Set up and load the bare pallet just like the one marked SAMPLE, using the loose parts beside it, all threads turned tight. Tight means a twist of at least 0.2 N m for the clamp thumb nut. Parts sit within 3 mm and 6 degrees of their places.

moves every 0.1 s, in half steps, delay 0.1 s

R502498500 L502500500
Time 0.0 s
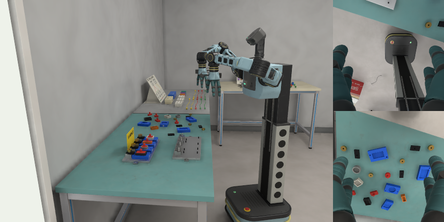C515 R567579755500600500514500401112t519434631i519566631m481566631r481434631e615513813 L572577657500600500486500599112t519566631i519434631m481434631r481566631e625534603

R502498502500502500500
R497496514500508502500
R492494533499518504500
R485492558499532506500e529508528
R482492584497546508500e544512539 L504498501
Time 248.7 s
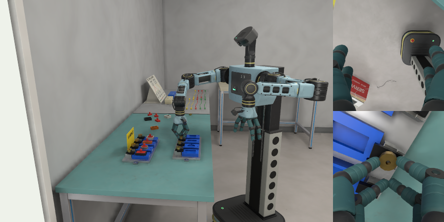C515 R518640637500600499400500490020t518482631i519518631m481507627r481493627e536564709 L593605543500600500462500593112t519566631i519434631m481434631r481566631e669556544

R525498496500662498500i500488496m500499500e501504496
R524498492500662498500t501507498i500489497m500499500r500500501e501506492
R521500486500660500500i500490497m500501500r500499501e503504486
R517500483500660500500t500506499i500492498m500502501r500498501e503506482
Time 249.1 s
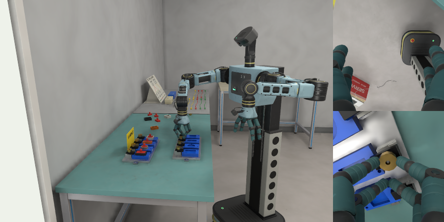C515 R522640636500600499423501563020t518481631i519518631m481507628r481493628e536564709 L593605543500600500462500593112t519566631i519434631m481434631r481566631e669556544

R511500484500634500500t500505499i500493498m500503501r500497501e504504480
R506500489500588500500t500504499i500493498m500504501r500496501e504504491
Rt500503499i500495498m500504501r500496501
R502500500t500502499m500504501r500496501
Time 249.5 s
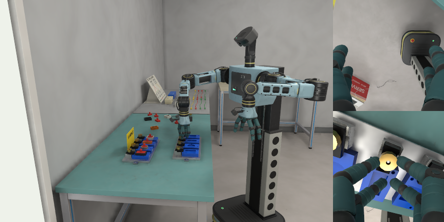C515 R523640633500600499481500598021t518481631i519518631m481511629r481489629e537565707 L593605543500600500462500593112t519566631i519434631m481434631r481566631e669556544

hold
Rt500505499i500491498m500498500r500502500
Rt500508498i500487496m500493498r500507498
Rt500504499i500494498m500497499r500503499
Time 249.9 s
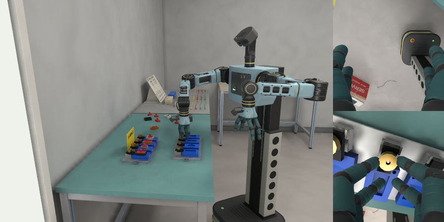C515 R523640633500600500483500599021t518481631i519518631m481512629r481488630e537565707 L593605543500600500462500593112t519566631i519434631m481434631r481566631e669556544

Rt500499500i500501500m500502500r500498500
Rt500497500i500503500m500506501r500494501
Rt500495500i500504500m500508501r500492501
Ri500504500m500507501r500493501
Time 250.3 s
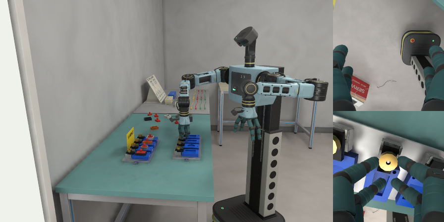C515 R523640633500600500483500599026t518479631i519521631m481514629r481486630e537565707 L593605543500600500462500593112t519566631i519434631m481434631r481566631e669556544

R502498502t500498500m500507501r500493501
Rm500506501r500494501
Rm500505501r500495501
R501498506498474500500m500504501
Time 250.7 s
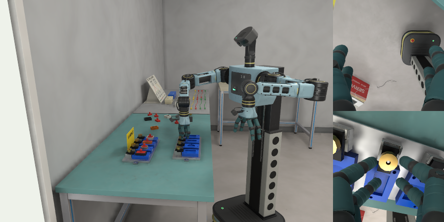C515 R523640633500600500483500599031t518476631i519523631m481520630r481480630e537565707 L593605543500600500462500593112t519566631i519434631m481434631r481566631e669556544

R497498514498428500500
R492500521500386500500t501500500r500498500
R488500522500360500500e498494512
R484500519500348502500e498494510
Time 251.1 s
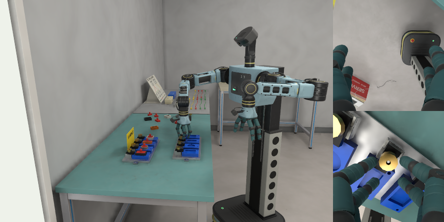C515 R523640635500600499446501584031t518476631i519524631m481523631r481477631e536565708 L593605543500600500462500593112t519566631i519434631m481434631r481566631e669556544

R481498517500344502500e499494508
R478498510500342502500e500498500
R477498506500342500500e501498494
R478500500500342500500e502500488
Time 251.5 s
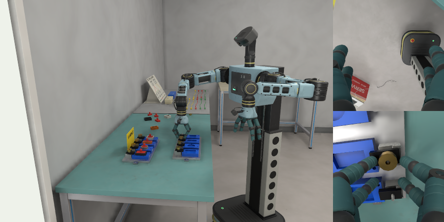C515 R519640637500600499400500503031t519476631i519524631m481523631r481476631e536564709 L593605543500600500462500593112t519566631i519434631m481434631r481566631e669555544

R478500496500342502500e503500486
R479498490500342502500e504502480
R482498487500344502500e505506474
R487498483500344502500e505504472
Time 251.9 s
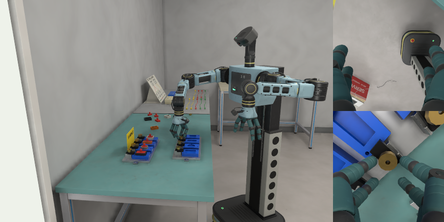C515 R515640635500600499433500425031t519476631i519524631m481523631r481476631e536565707 L593605543500600500462500593112t519566631i519434631m481434631r481566631e669556544

R491500480500342502500e506504469
R496500479500342502500e507502473
R502498478500342502500e507504473
R508498479500342502500e507504475
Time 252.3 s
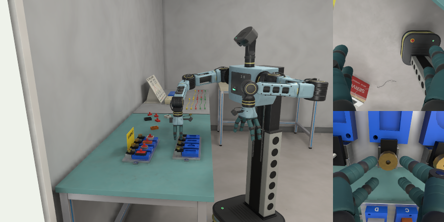C515 R514640632500600499514499401031t519476631i519524631m481523631r481476631e537565703 L593605543500600500462500593112t519566631i519434631m481434631r481566631e669556544

R514498480500342502500e506502479
R517498483500342502500e505502483
R521498488500344502500e503500484
R524498492500344500500e503500494
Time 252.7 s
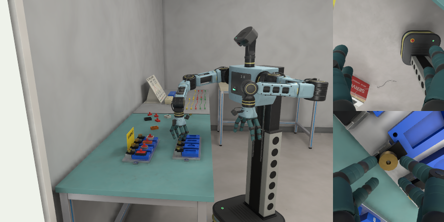C515 R516640629500600499579500439031t519476631i519524631m481523631r481476631e538565700 L593605543500600500462500593112t519566631i519434631m481434631r481566631e669556544

R525500498500344500500e501500496
R522500500500368500500t500505500i500494500m500495500r500505500
R514498503500414502500
R508498503t500505500i500494500m500495500
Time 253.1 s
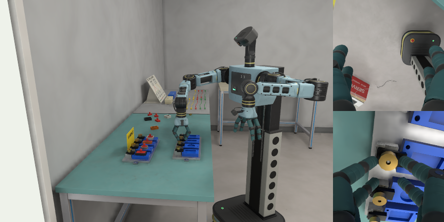C515 R520640628500600499598500519024t519480631i519520632m481520631r481479631e538565700 L593605543500600500462500593112t519566631i519434631m481434631r481566631e669556544

Rt500501500i500498499m500499500r500501500
Rt500508497i500486495m500488496r500512496
Rt500515494i500475489m500478490r500522491
R498500502500524500500t500517493i500473487m500476489r500524489
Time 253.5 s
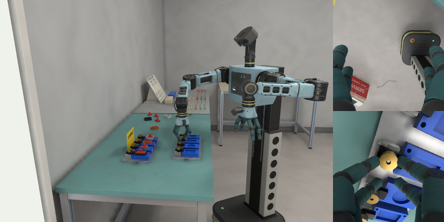C515 R520640628500600499597500525020t519482630i519518631m481510628r481490628e538565700 L593605543500600500462500593112t519566631i519434631m481434631r481566631e669556544

R489498502500570498500i500474488m500485493r500515493
R483498503500610498500t500514495i500477491m500493497r500507497e503502492
R479498506500636498500t500512496i500480492m500495498r500505498e503500494
R480498511500644500500t500511497i500482493m500497499r500503499e500498498
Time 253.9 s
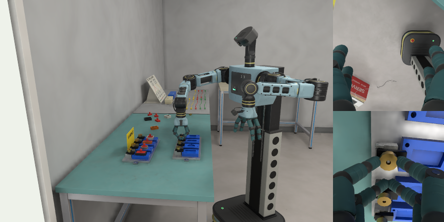C515 R518640628501600499597499477019t519483630i519518631m481505626r481493627e538565700 L593605543500600500462500593112t519566631i519434631m481434631r481566631e669556544

R481498515500648500500t500509497i500484494m500499499r500502499e499500504
R484498519500650500500t500508498i500486495m500500501r500501500e498500512
R488498522500650500500t500507498i500488496m500502501r500499501e496500511
R491498525500650500500t500506498i500489496m500502501r500497501e495498515
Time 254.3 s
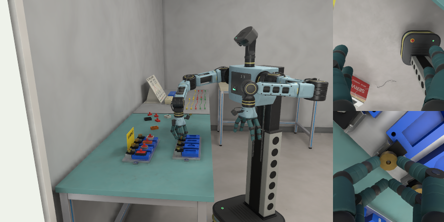C515 R515640630500600499549499413020t519482631i519518631m481507628r481493627e538565701 L593606543500600500462500593112t519566631i519434631m481434631r481566631e669556544

R497498526500650500500i500490497m500503501r500497501e495498517
R501498527500652498500t500505498i500491497m500503501r500496501e496498524
R505498525500652498500t500505499m500503501e496498522
R512498525500652498500t500506499i500490497m500501501r500499501e496498524
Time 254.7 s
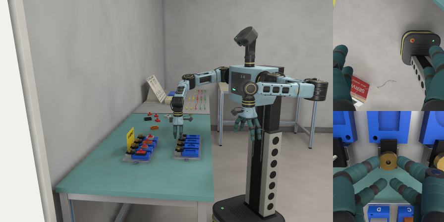C515 R514640633500600499479499402020t519482631i519518631m481510628r481489628e537565704 L593605543500600500462500593112t519566631i519434631m481434631r481566631e669556544

R516498521500650500500t500508498i500487496m500497499r500503499e496498522
R515500517500626500500e497500516
R510500512498582500500t500507497i500489496m500499499r500501499
Rt500506498i500491497m500502501r500498501
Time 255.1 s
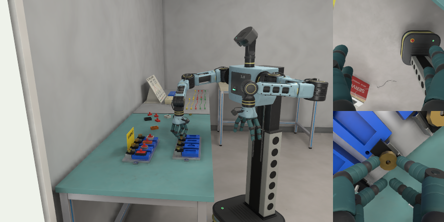C515 R516640636500600499414499448020t519482631i519518631m481508628r481491628e536564708 L593605543500600500462500593112t519566631i519434631m481434631r481566631e669556544

Rt500504499i500493498m500505502r500496502
Rt500505499m500503501r500497501
Ri500492497
hold
Rt500511496i500485494m500493497r500507497
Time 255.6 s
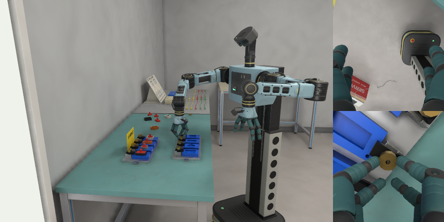C515 R517640636500600499411499454021t519481631i519518631m481511629r481488629e536564709 L593605543500600500462500593112t519566631i519434631m481434631r481566631e669556544

Rt500518492i500474488m500483491r500518491
Rt500523489i500467482m500476486r500524486
Rm500481489r500519489
R504498503500522500500
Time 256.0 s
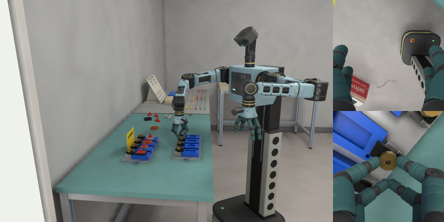C515 R517640637500600499411499454018t518483630i519517631m481505626r481494626e536564709 L593605543500600500462500593112t519566631i519434631m481434631r481566631e669556544

R509498506500562500500i500467482
R515498505500598498500
R520498504500620498500e500498502
R522498502500630498500
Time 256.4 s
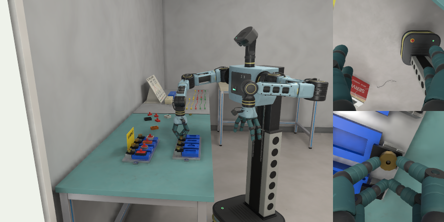C515 R519640637500600499400500495018t518483630i519517631m481505626r481494626e536565709 L593605543500600500462500593112t519566631i519434631m481434631r481566631e669556544

R521498498500632500500
R517498497500612500500
R511498498500572500500
hold
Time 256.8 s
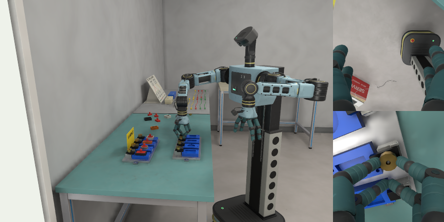C515 R521640636500600499416500553019t517483630i519517631m481505626r481494626e536565709 L593606543500600500462500593112t519566631i519434631m481434631r481566631e669556544

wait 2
Rt502522491i499467482m500483490r500517490
Ri498467482
Rt501511496i499482493m500491495r500509495
R502498502t500500499i500501500m500499500r500501500
Rt500498500i500502500m500502500r500498500
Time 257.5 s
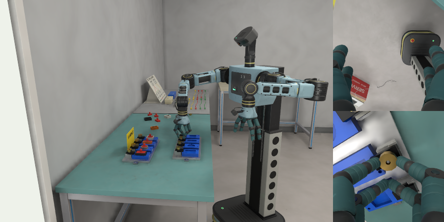C515 R521640636500600499418500558020t517482631i519518631m481505626r481494626e536565709 L593605543500600500462500593112t519566631i519434631m481434631r481566631e669556544

Rt500496500i500504500m500504500r500496500
Rt501494500i500506499m500511501r500490501
R502498502500502500500t501493500i500506499m500514503r500487503
Rt501498500i500504499m500513503r500488503
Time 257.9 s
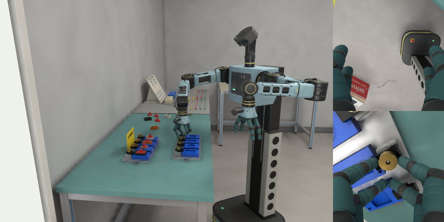C515 R521640636500600499419500558028t517478631i519522631m481510627r481490627e536565709 L593605543500600500463500593112t519566631i519434631m481434631r481566631e669556544

Ri500501500m500509503r500491503
Rm500506502r500494502
hold
hold
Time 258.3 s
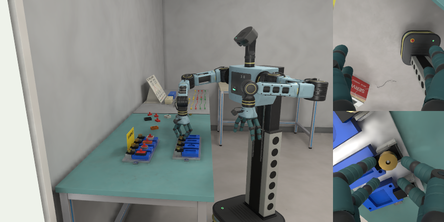C515 R521640636500600500419500559034t518475631i519525631m481522631r481478630e536565709 L593605543500600500462500593112t519566631i519434631m481434631r481566631e669556544

R501486504t500498500i500501500m500503500r500497500
R502472511
R505454529498498500500e494472533
R511446553498496500500
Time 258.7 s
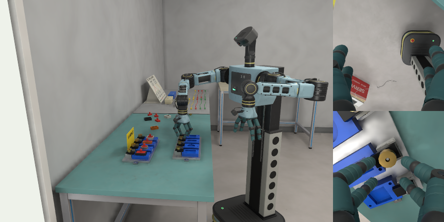C515 R522637637500600499419500559036t518474631i519526631m481526631r481474631e536563711 L593606543500600500462500593112t519566631i519434631m481434631r481566631e669556544

R516456588500492500500
R521470620500490500500
R524486645502488498500
R526494659502486498500e528484646
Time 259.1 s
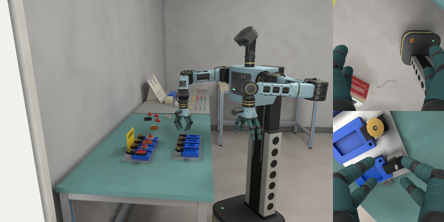C515 R524631653499600498416500555036t518473631i519526631m481526631r481474631e536559729 L593605543500600500462500593112t519566631i519434631m481434631r481566631e669555544

R529498664502484498500
R528500666502484498500
R530500666500484498500
R530500666502486498500
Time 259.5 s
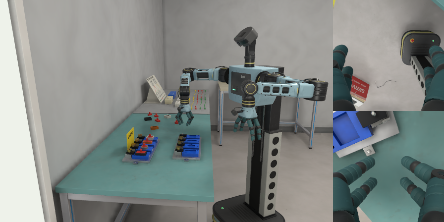C515 R528631679499600499412500547036t518473631i519526631m481526631r481474631e544558753 L593605543500600500462500593112t519566631i519434631m481434631r481566631e669556544

R530500666502486498500
R530500666502486498500
R530502666502484498500
R530502666502484498500
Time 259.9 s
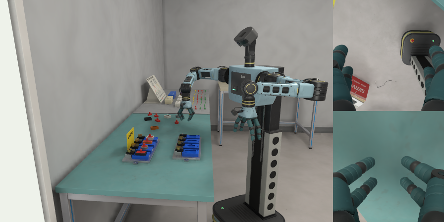C515 R532631706499600498408500540036t518473631i519526631m481526631r481474631e563558775 L593605543500600500462500593112t519566631i519434631m481434631r481566631e669556544

R530504666502484498500
R530506668502486498500e658506558
R530510668502486498500
R530512666502486498500
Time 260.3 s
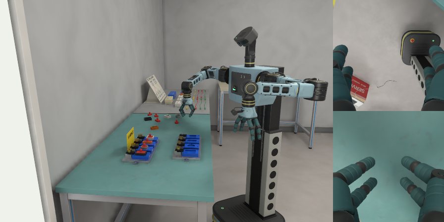C515 R536631732499600498405500532036t518473631i519526631m481526631r481474631e588559786 L593605543500600500462500593112t519566631i519434631m481434631r481566631e669556544

R532516667502486498500
R532516667502484498500e613498503
R530516668502484500500
R530516668502484500500
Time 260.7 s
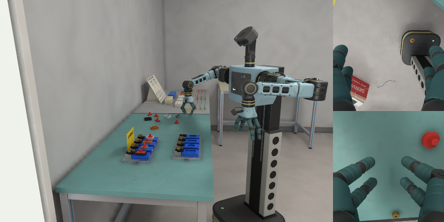C515 R540634758500600498403501524036t518473631i519526631m481526631r481474631e608558788 L593605543500600500462500593112t519566631i519434631m481434631r481566631e669556544

R532518671504486501500
R532516669504486501500e546496492
R530516668504486501500e532502494
R530516666502486500500e521506496
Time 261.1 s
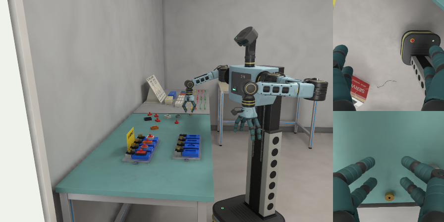C515 R544637784500600499401500516036t518473631i519526631m481526631r481474631e617558786 L593605543500600500462500593112t519566631i519434631m481434631r481566631e669556544

R528516656502486500500e504508499
R525514639502488500500e494512501
R519512607502490500500
R515508574
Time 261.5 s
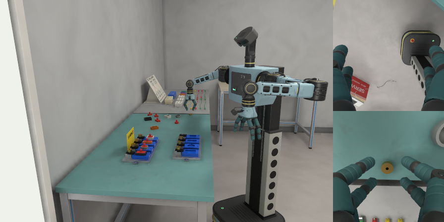C515 R547639805500600498400500510036t518473631i519526631m481526631r481474631e617559786 L593605544500600500462500593112t519566631i519434631m481434631r481566631e669556544

R510504545504496501500
hold
hold
hold
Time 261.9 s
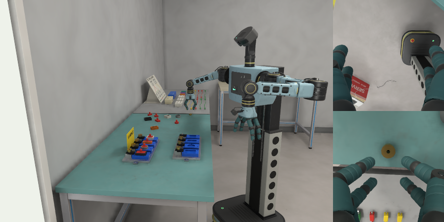C515 R548640812500600499400500507036t518473631i519526631m481526631r481474631e616560786 L593605544500600500462500593112t519566631i519434631m481434631r481566631e669556544

hold
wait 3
R501500496
hold
hold
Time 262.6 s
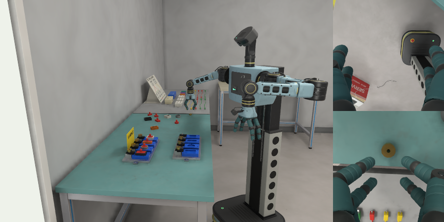C515 R548640812500600500400500507036t518473631i519526631m481526631r481474631e616560786 L593605544500600500462500593112t519566631i519434631m481434631r481566631e669556544

hold
hold
R502518498
R502538498
R500552500
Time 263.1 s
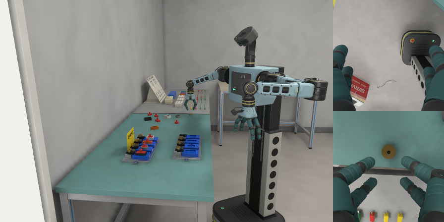C515 R549642812500600500400500507036t518473631i519526631m481526631r481474631e615560787 L593605543500600500462500593112t519566631i519434631m481434631r481566631e669556544

R500554500
R502544500
R502532498500500500500
hold
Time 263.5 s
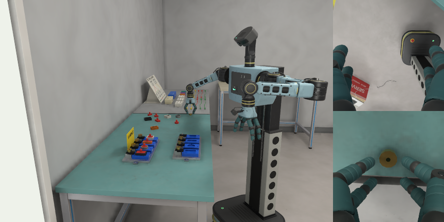C515 R548650812500600500400500507036t518473631i519526631m481526631r481474631e613562787 L593605544500600500462500593112t519566631i519434631m481434631r481566631e669556544

hold
R502502500
Rt500505500i500496500m500495500r500505500
Rt500510500
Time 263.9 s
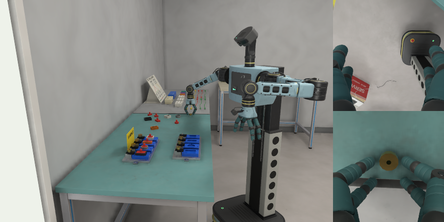C515 R549651812500600500400500507035t518474631i519525631m481526631r481474631e612562787 L593605543500600500462500593112t519566631i519434631m481434631r481566631e669556544

Rt500504500i500496500
Rt500504500i500496500m500495500r500504500
Rt500503500i500496500m500495500r500504500
Ri500496500r500504500
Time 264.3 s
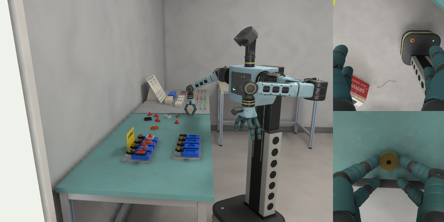C515 R548651812500600500400500507024t518481631i519521631m481520631r481480631e612562787 L593605544500600500462500593112t519566631i519434631m481434631r481566631e669556544

Rt500503499i500493498m500494498r500506498
Rt500512495i500479492m500481492r500519492
Rt501520490i500468483m500471484r500529484
Rt500519492i500471486m500477488r500523488
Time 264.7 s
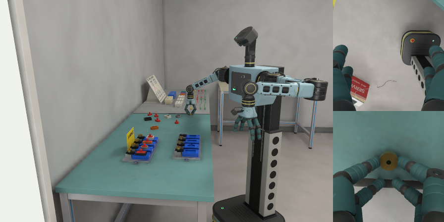C515 R548651812500600500400500507019t518483630i519519630m481505626r481494626e612562787 L593605544500600500462500593112t519566631i519434631m481434631r481566631e669556544

Ri500472487m500487493r500513493
Rt500516494i500474489m500489495r500511495
Rt500514495i500476490m500490496r500510496
Ri500477490m500491496r500509496
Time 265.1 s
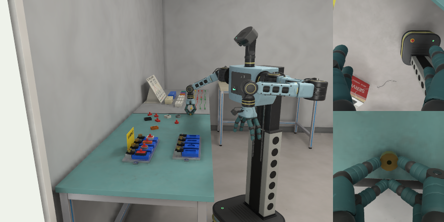C515 R548651812500600500400500507019t518483630i519519631m481505626r481494626e612562787 L593605544500600500462500593112t519566631i519434631m481434631r481566631e669556544

Rt500512496i500479491m500493497r500507497
R500496498t500511497i500482493m500495498r500505498
R500484498500498500500t500510497i500483494m500497499r500503499
R501468492500494500500t500509497i500484494m500498499r500502499
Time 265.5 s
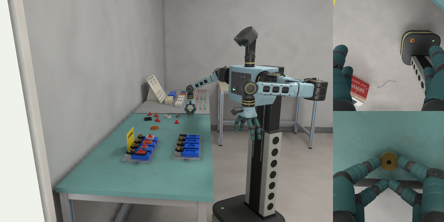C515 R548650812500600500400500507020t518483630i519519631m481506627r481493627e612562787 L593605544500600500462500593112t519566631i519434631m481434631r481566631e669556544

R499438473500480500500t500508498i500486496m500499500r500501500
R495414450500462500500t500507498i500488496m500501500r500499500e533476496
R489412417500434500500t500506498i500489497m500502501r500498501e536476494
R486424388500410500500t500505498i500491497m500503501r500497501e527484495
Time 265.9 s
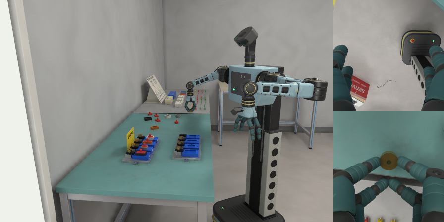C515 R547639805500600500401500489020t518483631i519519631m481507628r481492627e617558786 L593605544500600500462500593112t519566631i519434631m481434631r481566631e669556544

R482450365500392500500i500492497m500503501r500497501
R480474354498382500500t500505499m500503501r500497501
R480490346498376500500t500506498i500490497m500501500r500500501
R478496343498374500500t500508498i500487496m500497499r500503499e460498509
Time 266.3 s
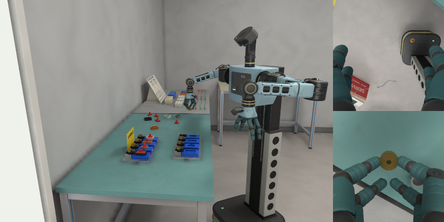C515 R544633783500600501425500434021t518482631i519519631m481510628r481489629e617556786 L593605543500600500462500593112t519566631i519434631m481434631r481566631e669556544

R478498341498374500500r500504498e446502508
R478498341498374500500r500503499e431506510
R480500342498374500500t500507498i501489496m500499500r500501500
R481500340498374500500t500506498i501490497m500502500r500498501
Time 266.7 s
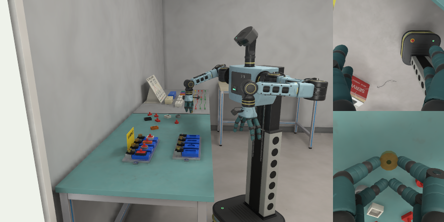C515 R541633758500600501485501401020t518483631i519519631m481507628r481492628e607556788 L593605543500600500462500593112t519566631i519434631m481434631r481566631e669556544

R480500342498374500500t500505498i501492497m500503501r500496501
R480498342498374500500t500504499i501493498m500504501r500495501
R480498342498374500500i501494498m500504501r500496501
R480498342498374500500t500505498i501490497m500500501r500501500
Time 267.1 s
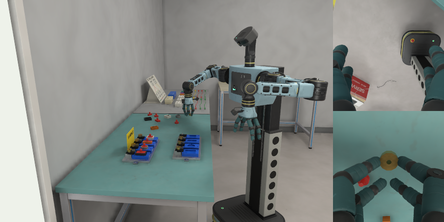C515 R537633733500600501552501415021t518482631i519519631m481511629r481488629e587557786 L593605543500600500462500593112t519566631i519434631m481434631r481566631e669556544

R482500342496374499500t500507498i501488496m500497499r500504499
R482498344496374499500t500508497i501487495m500495498r500505498
R482498344496376499500i501487496e360510411
R480498344498376502500i501488496m500498499r500501499e367510394
